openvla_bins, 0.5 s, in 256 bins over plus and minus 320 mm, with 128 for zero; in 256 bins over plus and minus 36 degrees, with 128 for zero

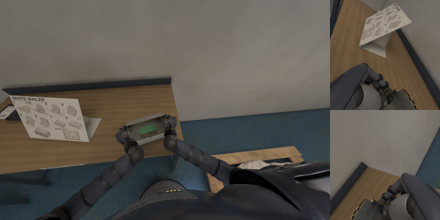R -10 41 700, -61 -34 71, 79 -30 54, 0, tips 14 38 124, 19 51 125, 5 54 124, -13 54 121, -27 51 110. L -224 100 653, 4 -51 86, 97 -17 -15, 0, tips 15 -37 124, 21 -51 124, 4 -54 126, -12 -53 122, -27 -50 110. Base. Head -12 52. Camera 1520, 0 -62 -78

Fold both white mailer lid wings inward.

128 131 129 137 125 129 0 128 128 128 128 128 128 128 128 128 128 128 128 128 128 128 128 131 129 138 125 132 0 128 128 128 128 128 128 128 128 128 128 127 128 128 129 128 128 128 128 128 128
